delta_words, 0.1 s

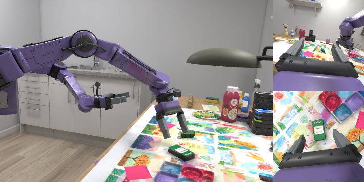R 168 315 812, 33 84 -42, -79 1 -61, 94. L -43 246 1083, 97 -24 -10, -10 0 -100, 94. Camera 395, 1 19 98, 100 -5 0

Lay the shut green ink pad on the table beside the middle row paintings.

R left 13 up 34 away 17 tipaway 0 L right 0
